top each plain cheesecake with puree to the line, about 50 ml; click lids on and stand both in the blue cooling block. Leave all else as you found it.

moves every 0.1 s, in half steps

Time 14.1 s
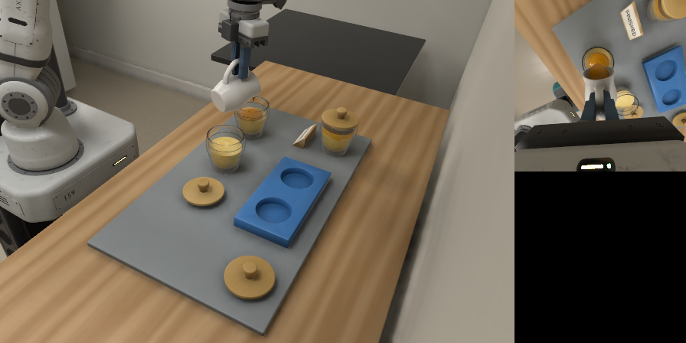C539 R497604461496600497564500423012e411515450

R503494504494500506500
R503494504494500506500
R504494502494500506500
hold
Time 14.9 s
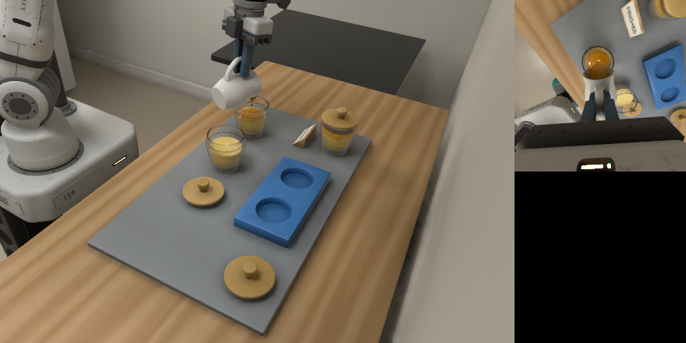C539 R497603462492599493564500423012e414516451

hold
hold
hold
hold
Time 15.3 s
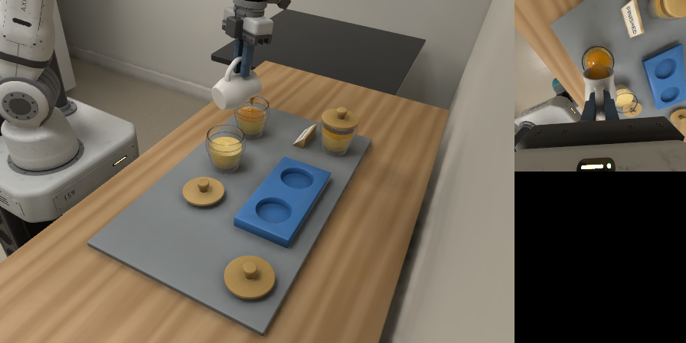C539 R497603462492599493564500423012e414516451

hold
hold
hold
hold
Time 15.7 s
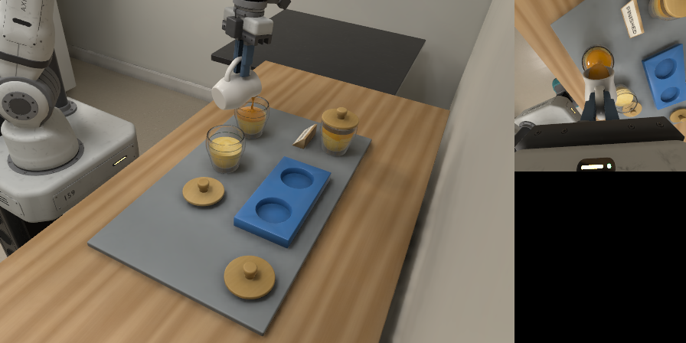C539 R497603462492599493564500423012e414516451

hold
hold
R499496502499500502500
R501496503497500505500
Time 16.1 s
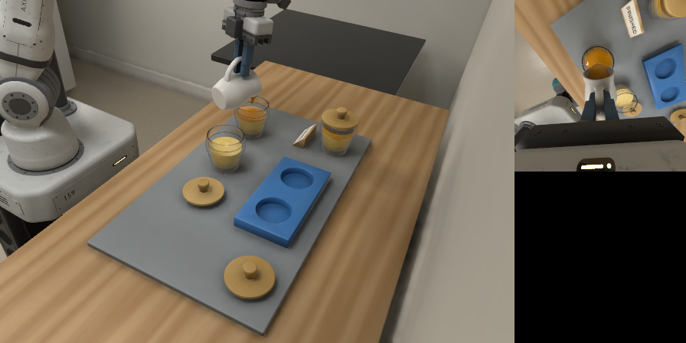C539 R497603462491599493564500423012e414516451

R504496502495500504500
R504496502495500504500
hold
hold
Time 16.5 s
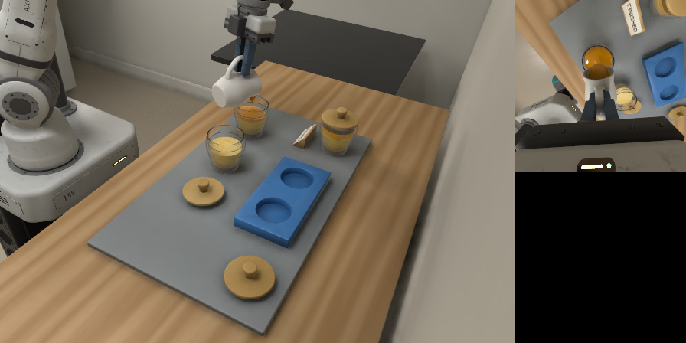C539 R498603462488599490564500423012e417517452

R500498500
hold
hold
hold
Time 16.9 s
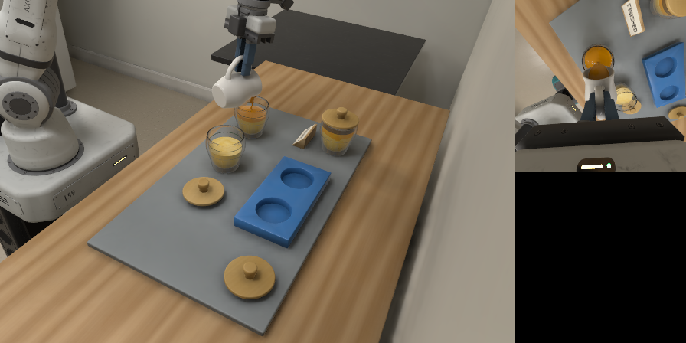C539 R498603462488599490564500423012e417517452

hold
hold
hold
hold
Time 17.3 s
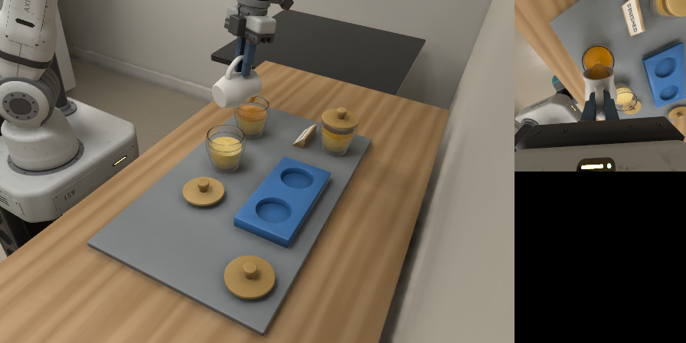C539 R498603462488599490564500423012e417517452

hold
hold
hold
hold
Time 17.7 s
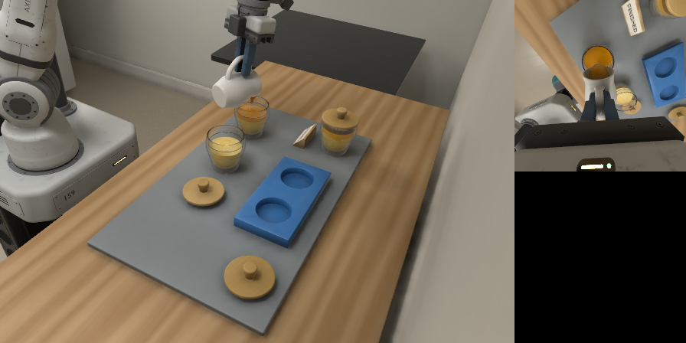C539 R498603462488599490564500423012e417517452

hold
hold
R502496501
R503496504
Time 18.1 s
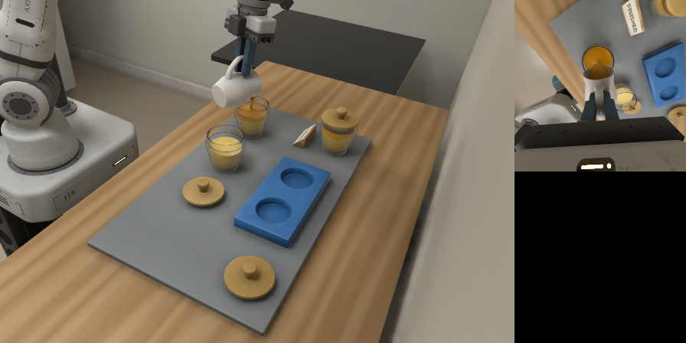C539 R498603462488599490564500423012e417517452

R503498504
R503498504
R504498502
R504498502
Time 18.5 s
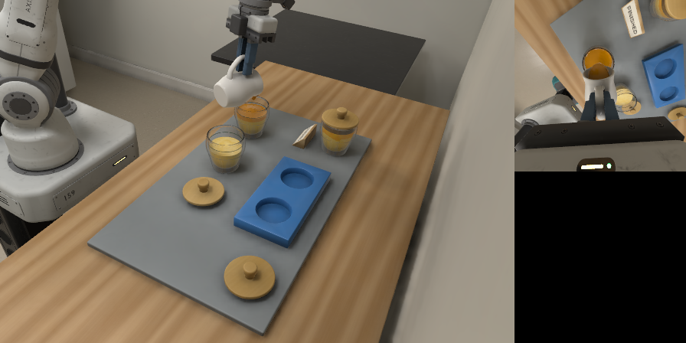C539 R499603463488599490564500423012e417517452

hold
hold
hold
R498498499501500498500
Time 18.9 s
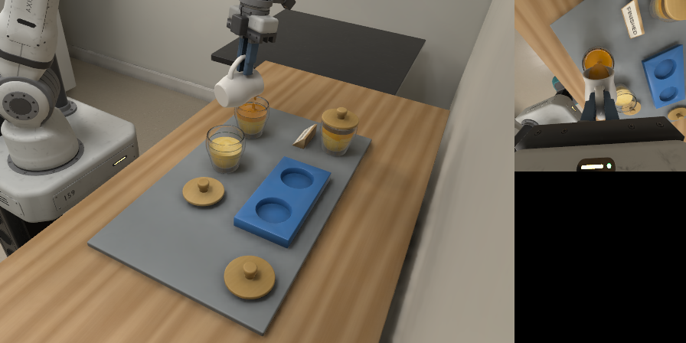C539 R499603463488599490564500423012e418517453

R493502496507500490500
R487506491517500482500
R481508485526500469500
R478508481533500461500
